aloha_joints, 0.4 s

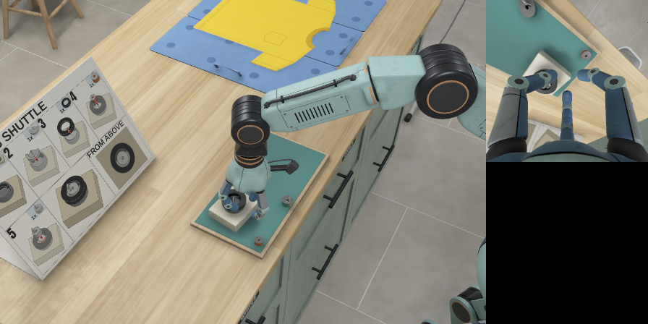R joints -51 47 62 -6 66 -66, 393 502 97, 1 1 -100, -49 87 1, 38, tips 0 -26 146, 23 14 146, -24 14 146. Torso joints 282. Base. Camera -265 991 1126, 55 -40 -74, -59 -81 0
[-0.897, 0.821, 1.076, -0.108, 1.153, -1.151, 0.27, 0.000, -0.026, 0.146, 0.023, 0.014, 0.146, -0.024, 0.014, 0.146, 0.282, 0.000, 0.000, 0.000]

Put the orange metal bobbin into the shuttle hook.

[-0.949, 0.804, 1.257, -0.121, 1.000, -1.077, 0.12, 0.000, -0.024, 0.147, 0.020, 0.011, 0.147, -0.021, 0.011, 0.147, 0.282, 0.000, 0.000, 0.000]
